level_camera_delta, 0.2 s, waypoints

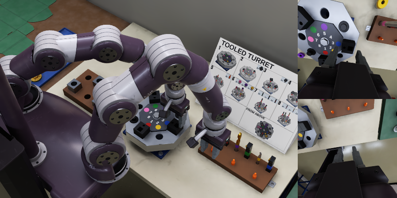R 149 1104 687, -1 100 0, 77 0 -64, 31. L 47 1211 893, 0 100 0, 77 0 -64, 58. Base. Camera 1362, -3 77 63, 100 4 0

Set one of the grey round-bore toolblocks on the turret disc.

R500500500 L474496516500500500500 B500500500
